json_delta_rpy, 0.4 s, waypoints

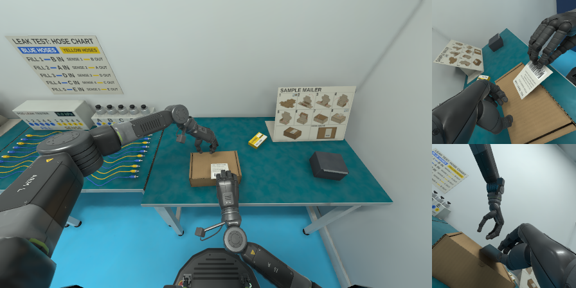R 396 -18 126, 85 5 -53, 52 10 85, 2, tips 15 38 125, 21 54 126, 4 55 126, -13 57 121, -28 58 109. L 528 44 131, -1 3 -100, -10 99 3, 30, tips 15 -24 124, 21 -69 126, 4 -70 126, -13 -70 122, -28 -72 109. Base. Head 0 47. Camera 78 0 677, 67 0 -74, 0 -100 0

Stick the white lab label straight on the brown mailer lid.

{"right": {"position": {"x": 2.1, "y": 0.4, "z": 18.3}, "rotation": {"roll": -0.1, "pitch": 0.5, "yaw": 0.0}, "grip": 0.00, "thumb": {"thumb_x": 0.9, "thumb_y": 15.9, "thumb_z": -6.4}, "index": {"index_x": -0.9, "index_y": -10.3, "index_z": -4.1}, "middle": {"middle_x": 0.0, "middle_y": -5.2, "middle_z": -2.5}, "ring": {"ring_x": 0.0, "ring_y": -9.5, "ring_z": 0.0}, "little": {"little_x": 0.0, "little_y": -8.6, "little_z": 0.0}}, "left": {"position": {"x": -2.9, "y": 23.5, "z": 7.5}, "rotation": {"roll": -0.1, "pitch": -0.7, "yaw": -0.1}, "thumb": {"thumb_x": -0.1, "thumb_y": 0.0, "thumb_z": 0.0}, "middle": {"middle_x": 0.0, "middle_y": -0.3, "middle_z": 0.7}, "little": {"little_x": 0.1, "little_y": -0.4, "little_z": 0.4}}, "base": {"forward": 0.1, "left": -0.1, "turn_left": 0.0}}
